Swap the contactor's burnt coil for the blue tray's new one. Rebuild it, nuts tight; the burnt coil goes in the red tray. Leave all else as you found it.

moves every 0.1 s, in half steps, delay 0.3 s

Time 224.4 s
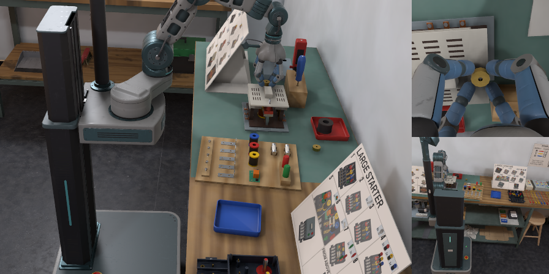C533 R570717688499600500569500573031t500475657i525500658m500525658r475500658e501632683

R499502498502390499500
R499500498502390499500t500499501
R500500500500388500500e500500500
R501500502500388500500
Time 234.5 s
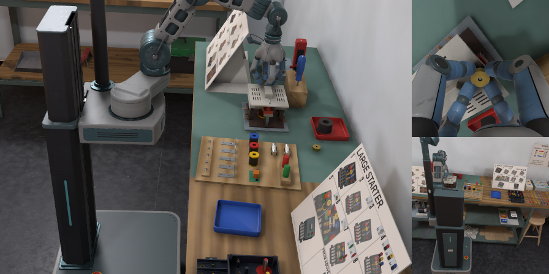C533 R570718688500600500599500512026t500477657i522500657m500522658r478500657e501633684

R500500500500390500500e500500500
R500500500500388500500m500502501r499500500
R498500501500388500500t500499500i501500500r498500500
R502500499502390499500
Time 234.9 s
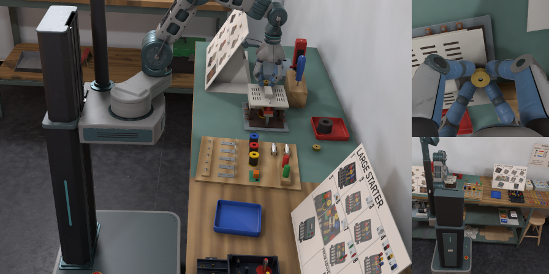C533 R570718688500600500575500566028t500476657i524500657m500523657r477500657e501632684

R500500500502390499500t500499500m500501500
R500498500500388500500
R499500498500388500500t500498501e501500502
R500500500500388500500
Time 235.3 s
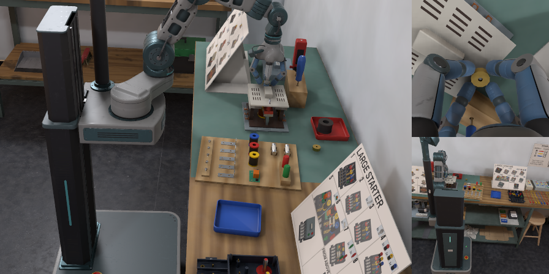C533 R570718688500600501505499600030t500476657i525500657m500525658r475500657e501631683

R498500501502390499500
R502500499502392499500
R502500499500404500500
R500500500500422500500
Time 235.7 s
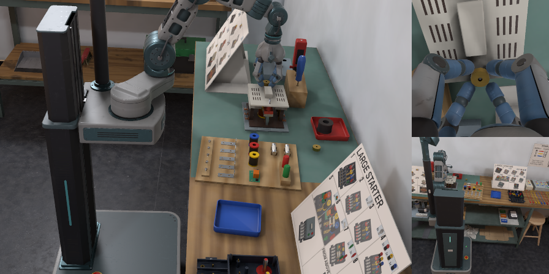C533 R570718688500600500430500572032t500474658i525500657m500525658r475500657e501631683

R499500498500454500500
Ri501500500
R500500500i502500501
R500500500
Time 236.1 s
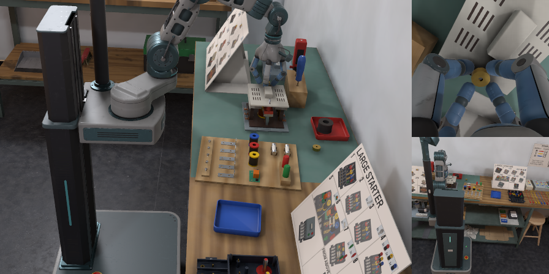C533 R570718688500600500401500516032t500474658i524500657m500525658r475500657e502630681

Ri503500501
Rt500506500i496500501m500495500r505500500
hold
Rt500506500i495500500m500495500r505500500
Rt500501500i494500500m500495500r501500500
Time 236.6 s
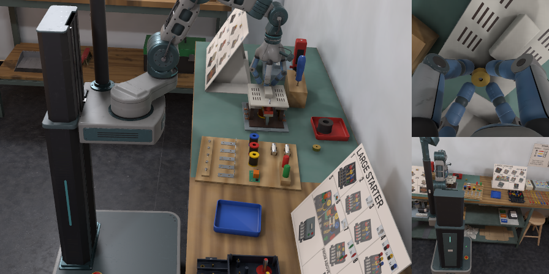C533 R570718688500600500401500514032t500475658i524500657m500525658r475500657e502630681

Rt500504498i495500498m500495498r505500498
Rt500508495i488500494m500489494r512500494
Rt500510495i487500493m500487493r514500493
hold
R500498500500516500500
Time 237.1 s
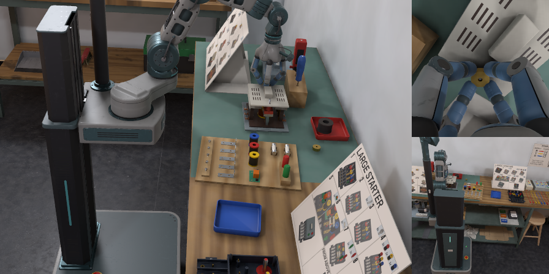C533 R570718687500600500401500514022t500480658i520500658m500521658r479500658e502630681

R500498500500544500500
R500498500500574500500
R500498500500596500500i486500493m500487494r513500494e496506508
R500498500500608500500t500510496i485500492m500485493r515500493
